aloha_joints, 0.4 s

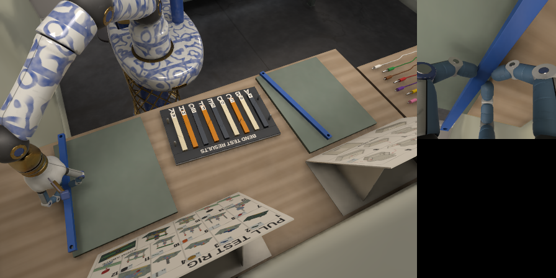R joints 32 52 -22 68 19 63 41, 483 -405 52, 0 -1 -100, -9 -100 1, 18, tips 0 -21 132, 12 9 131, -13 9 130. Torso joints 557. Base. Camera 862 -160 751, -44 23 -87, 42 91 3
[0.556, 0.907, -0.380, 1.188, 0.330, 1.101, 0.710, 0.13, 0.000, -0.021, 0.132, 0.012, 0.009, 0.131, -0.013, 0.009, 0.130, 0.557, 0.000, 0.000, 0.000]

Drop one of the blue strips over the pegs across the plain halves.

[0.445, 0.743, -0.348, 1.421, 0.268, 1.026, 0.597, 0.02, 0.000, -0.014, 0.128, 0.014, 0.003, 0.130, -0.014, 0.003, 0.129, 0.557, 0.000, 0.000, 0.000]
